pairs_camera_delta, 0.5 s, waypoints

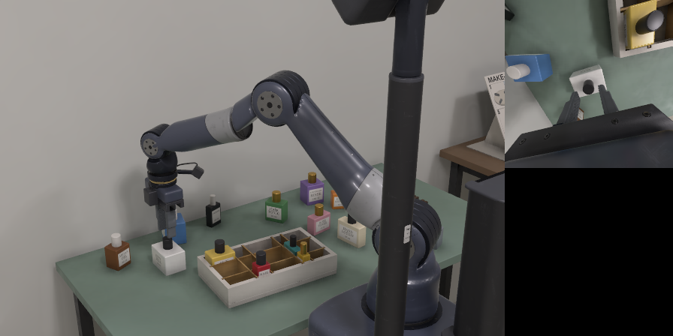R -205 145 1682, 2 92 39, 55 32 -77, 38. Base. Camera 899, -2 -92 -39

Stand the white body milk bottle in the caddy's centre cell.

position x=+0 y=+32 z=+14 | base forward=+0 left=+0 turn_left=+0.0
